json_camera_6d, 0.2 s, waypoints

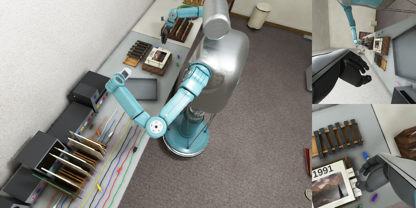R 72 -525 1541, -9 99 12, -27 -14 95, 27, tips 15 26 124, 24 68 125, 6 68 125. L -200 -169 1072, -43 -8 90, -67 70 -26, 15, tips 15 -32 124, 23 -62 126, 6 -62 126. Base. Camera 1110, 5 -55 -83
{"right": {"position": [0.072, -0.525, 1.541], "rotation": [-0.957, -0.057, -0.285, -0.274, -0.144, 0.951], "gripper": 0.027, "thumb": [0.015, 0.026, 0.124], "index": [0.024, 0.068, 0.125], "middle": [0.006, 0.068, 0.125]}, "left": {"position": [-0.200, -0.169, 1.072], "rotation": [0.606, 0.711, 0.357, -0.669, 0.698, -0.256], "gripper": 0.015, "thumb": [0.015, -0.032, 0.124], "index": [0.023, -0.062, 0.126], "middle": [0.006, -0.062, 0.126]}, "base": [0.000, 0.000, 0.000]}

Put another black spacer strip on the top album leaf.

{"right": {"position": [0.070, -0.529, 1.545], "rotation": [-0.907, 0.050, -0.418, -0.420, -0.173, 0.891], "gripper": 0.027, "thumb": [0.016, 0.026, 0.124], "index": [0.024, 0.068, 0.125], "middle": [0.006, 0.069, 0.125]}, "left": {"position": [-0.200, -0.169, 1.073], "rotation": [0.606, 0.711, 0.356, -0.668, 0.698, -0.256], "gripper": 0.015, "thumb": [0.015, -0.031, 0.124], "index": [0.023, -0.062, 0.126], "middle": [0.006, -0.062, 0.126]}, "base": [0.000, 0.000, 0.000]}
